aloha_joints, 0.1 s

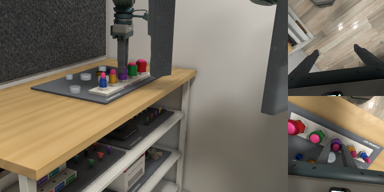R joints 106 22 107 114 86 64 96, 272 -673 70, 1 0 -100, 75 66 0, 36. L joints 102 20 -89 69 -81 98 -129, 716 115 266, 0 0 -100, 0 100 0, 128. Torso joints 649. Base. Camera 951 310 341, -60 -74 -30, -79 62 3
[1.786, 0.341, -1.560, 1.211, -1.411, 1.717, -2.258, 1.00, 1.842, 0.376, 1.869, 1.993, 1.500, 1.114, 1.674, 0.28, 0.649, 0.000, 0.000, 0.000]

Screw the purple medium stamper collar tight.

[1.786, 0.341, -1.560, 1.211, -1.411, 1.718, -2.258, 1.00, 1.822, 0.371, 1.860, 1.988, 1.499, 1.133, 2.371, 0.21, 0.649, 0.000, 0.000, 0.000]
